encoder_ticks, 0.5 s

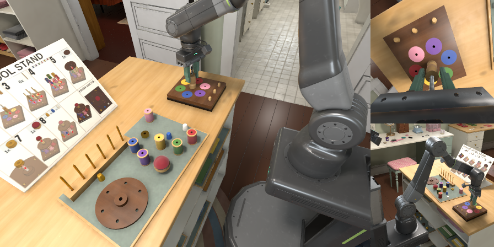R joints 9 35 84 0 61 -167, 531 -152 80, 0 0 -100, 36 93 0, 35. Torso joints 417. Base. Camera 225 498 541, 34 -62 -71, -90 -42 -6
2148,2448,3004,2042,2744,145,35,417,0,0,2048

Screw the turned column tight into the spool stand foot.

2147,2449,3003,2041,2748,146,21,417,0,0,2048
